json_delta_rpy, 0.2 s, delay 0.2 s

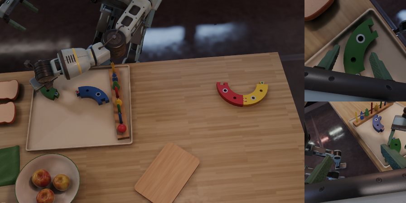R 440 -169 243, -11 82 -56, 99 15 2, 110. L 620 -28 56, -17 -38 -91, -92 40 0, 68. Base. Camera 1291 867 1464, -48 -25 -84, -43 90 -2

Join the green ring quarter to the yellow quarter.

{"left": {"position": {"x": -0.4, "y": 0.0, "z": -9.6}, "rotation": {"roll": -0.5, "pitch": 0.0, "yaw": 0.0}}}
